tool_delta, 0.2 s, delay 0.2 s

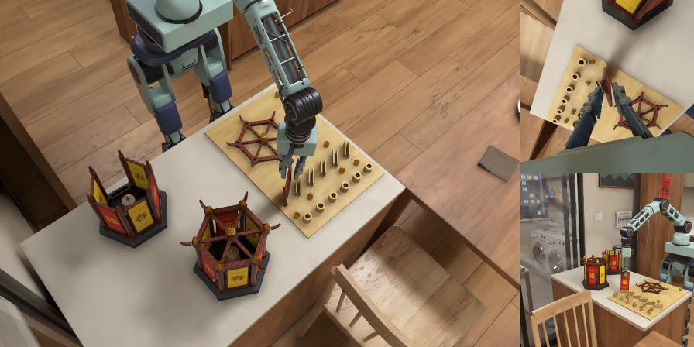R 128 1024 637, 0 100 0, -100 0 7, 23. Base. Camera 1190, 4 85 52, 100 -4 0

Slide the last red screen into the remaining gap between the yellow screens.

R500500501499500500477 B500500500
